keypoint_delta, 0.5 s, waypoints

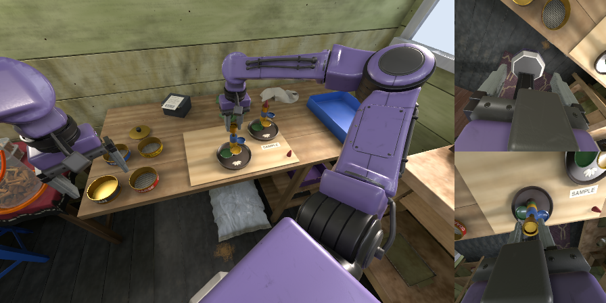R 26 429 490, -1 100 0, 97 1 25, 33. L -285 338 209, 0 100 0, 77 0 63, 94. Camera 605, 1 76 65, 100 -1 0

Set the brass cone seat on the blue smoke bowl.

R502510501533501509470501493 L500500500499500500499500500
